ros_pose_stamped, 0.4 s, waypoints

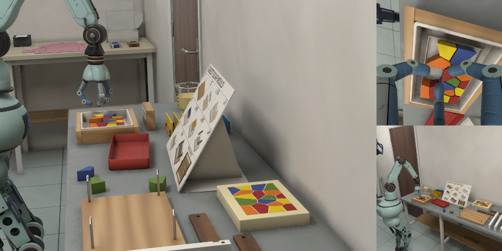R 342 -135 88, -5 -4 -100, 94 -34 -3, 33, tips 0 -25 133, 21 13 132, -22 12 132. Base. Camera 185 -2310 586, 21 94 -26, 97 -23 -3
pose: {position: {x: 0.3418, y: -0.1346, z: 0.0880}, orientation: {x: 0.818, y: 0.575, z: -0.029, w: 0.002}}
gripper: {position: 0.0335}
thumb: {thumb_x: 0.0000, thumb_y: -0.0248, thumb_z: 0.1327}
index: {index_x: 0.0210, index_y: 0.0126, index_z: 0.1324}
middle: {middle_x: -0.0216, middle_y: 0.0123, middle_z: 0.1324}
base: {forward: 0.0000, left: 0.0000, turn_left: 0.000}

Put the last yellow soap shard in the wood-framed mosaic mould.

pose: {position: {x: 0.3717, y: -0.1160, z: 0.1164}, orientation: {x: 0.818, y: 0.574, z: -0.027, w: -0.001}}
gripper: {position: 0.0567}
thumb: {thumb_x: 0.0000, thumb_y: -0.0358, thumb_z: 0.1377}
index: {index_x: 0.0324, index_y: 0.0182, index_z: 0.1384}
middle: {middle_x: -0.0320, middle_y: 0.0190, middle_z: 0.1384}
base: {forward: 0.0000, left: -0.0001, turn_left: 0.000}
